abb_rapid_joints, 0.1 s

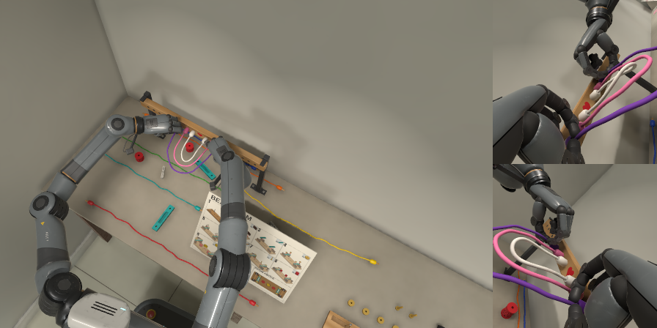R joints 131 29 -140 65 -134 -23 -83, 722 50 269, 37 30 -88, 50 74 46, 0, tips 17 34 108, 24 50 109, 6 45 63, -14 43 56. L joints 59 61 -47 63 -40 45 98, 737 206 270, 52 -36 -77, -32 76 -57, 0, tips 17 -36 108, 24 -51 109, 6 -44 70, -13 -41 62. Torso joints 550. Base. Camera 137 -253 1465, 44 13 -89, 40 -91 7
T_ROB_R: MoveAbsJ [131.4,29.1,-140.1,64.9,-133.7,-23.5,-83.3], vmax, fine, tool0;
T_ROB_R: g_MoveTo 0.0;
T_ROB_R: Set_thumb [17.4,34.1,108.1];
T_ROB_R: Set_index [24.2,50.4,109.1];
T_ROB_R: Set_middle [5.6,44.6,63.3];
T_ROB_R: Set_ring [-13.6,43.3,56.1];
T_ROB_L: MoveAbsJ [59.5,61.4,-46.6,63.4,-40.0,44.6,97.5], vmax, fine, tool0;
T_ROB_L: g_MoveTo 0.0;
T_ROB_L: Set_thumb [17.1,-35.7,107.5];
T_ROB_L: Set_index [24.3,-51.3,109.2];
T_ROB_L: Set_middle [5.6,-43.7,70.5];
T_ROB_L: Set_ring [-13.3,-41.3,62.5];
Set_torso [550.2];
Set_base [0.0,0.0,0.0];

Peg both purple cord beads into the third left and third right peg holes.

T_ROB_R: MoveAbsJ [130.5,28.5,-140.3,63.3,-134.0,-24.0,-82.7], vmax, fine, tool0;
T_ROB_R: g_MoveTo 0.3;
T_ROB_R: Set_thumb [19.4,47.1,102.1];
T_ROB_R: Set_index [23.2,39.4,102.0];
T_ROB_R: Set_middle [5.6,44.6,63.2];
T_ROB_R: Set_ring [-13.4,43.4,56.1];
T_ROB_L: MoveAbsJ [60.0,60.5,-47.0,61.8,-40.0,44.9,96.9], vmax, fine, tool0;
T_ROB_L: g_MoveTo 0.2;
T_ROB_L: Set_thumb [18.3,-39.7,106.1];
T_ROB_L: Set_index [24.3,-47.4,106.8];
T_ROB_L: Set_middle [5.6,-43.7,69.7];
T_ROB_L: Set_ring [-13.3,-41.3,62.6];
Set_base [0.3,0.0,0.0];
